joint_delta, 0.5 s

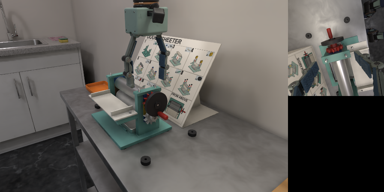R joints 6 23 17 109 -9 48 -75, 481 63 993, 0 0 -100, -100 -1 0, 97. Torso joints 387. Base. Camera 186 -389 1171, 49 78 -40, 84 -54 -2

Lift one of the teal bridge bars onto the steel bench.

R496523494512490465508500 B500500500
